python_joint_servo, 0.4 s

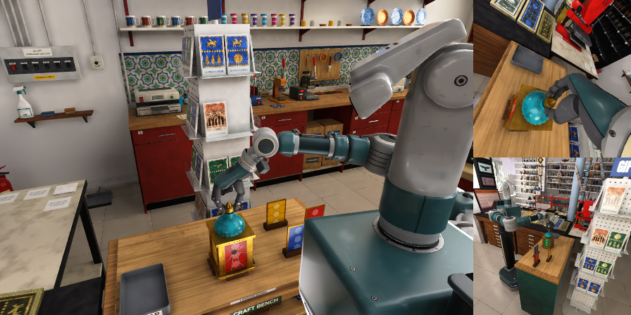R joints 93 15 -86 93 96 -58 -5, 484 181 1025, 1 0 -100, 13 99 0, 19, tips 14 29 124, 24 64 126, 5 63 126, -10 43 56, -22 42 51. Torso joints 672. Base. Camera -198 266 1482, 91 -15 -40, -17 -99 -2
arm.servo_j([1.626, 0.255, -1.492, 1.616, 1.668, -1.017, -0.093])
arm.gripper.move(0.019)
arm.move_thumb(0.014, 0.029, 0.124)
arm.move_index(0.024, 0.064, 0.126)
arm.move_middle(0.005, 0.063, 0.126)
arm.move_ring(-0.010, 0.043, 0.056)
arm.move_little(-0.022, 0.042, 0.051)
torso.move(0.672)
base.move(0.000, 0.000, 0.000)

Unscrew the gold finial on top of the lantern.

arm.servo_j([1.558, 0.052, -1.373, 1.185, 2.059, -1.470, -1.127])
arm.gripper.move(0.004)
arm.move_thumb(0.016, 0.048, 0.118)
arm.move_index(0.022, 0.051, 0.122)
arm.move_middle(0.005, 0.053, 0.122)
arm.move_ring(-0.010, 0.042, 0.056)
arm.move_little(-0.021, 0.041, 0.052)
torso.move(0.668)
